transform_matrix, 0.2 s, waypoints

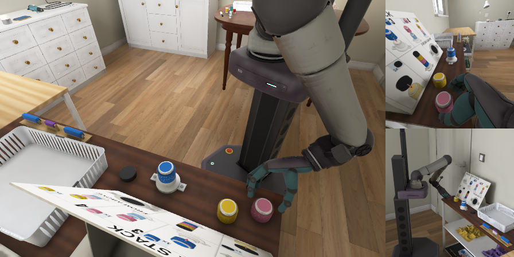R 367 259 46, 62 19 -76, 29 -96 0, 62, tips 15 8 124, 21 86 125, 4 85 125, -12 85 121, -28 79 109. Base. Camera 671 338 525, -48 -57 -67, -76 65 -1
matrix: 0.729 0.289 0.620 0.367 0.220 -0.957 0.188 0.259 0.648 -0.001 -0.761 0.046; gripper: 0.062; thumb: 0.015 0.008 0.124; index: 0.021 0.086 0.125; middle: 0.004 0.085 0.125; ring: -0.012 0.085 0.121; little: -0.028 0.079 0.109
base: 0.000 0.000 0.000

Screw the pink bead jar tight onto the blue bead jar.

matrix: 0.729 0.291 0.620 0.379 0.221 -0.957 0.190 0.262 0.648 -0.002 -0.761 0.030; gripper: 0.053; thumb: 0.015 0.013 0.124; index: 0.021 0.081 0.125; middle: 0.004 0.080 0.125; ring: -0.012 0.080 0.121; little: -0.028 0.074 0.109
